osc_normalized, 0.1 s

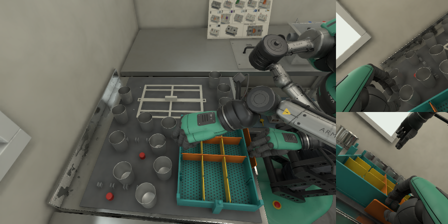R 387 147 56, 58 -1 -81, 81 0 58, 8, tips 15 35 124, 23 58 125, 6 58 125, -10 40 66, -22 39 60. L 621 198 208, 20 0 -98, -98 0 -20, 13, tips 15 -33 124, 24 -61 125, 7 -61 125, -10 -40 66, -21 -39 59. Base. Camera 626 462 624, 11 -66 -74, -99 -8 -7

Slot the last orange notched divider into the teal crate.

[0.000, 0.000, 0.000, 0.000, 0.000, 0.000, 0.83, 0.000, 0.000, 0.000, 0.000, 0.000, 0.000, 0.000, 0.000, 0.000, 0.000, 0.000, 0.000, 0.000, 0.000, 0.000, 0.000, 0.000, 0.000, 0.000, 0.000, 0.000, 0.71, 0.000, 0.000, 0.000, 0.000, 0.000, 0.000, 0.000, 0.000, 0.000, 0.000, 0.000, 0.000, 0.000, 0.000, 0.000, 0.000, 0.000, 0.000]
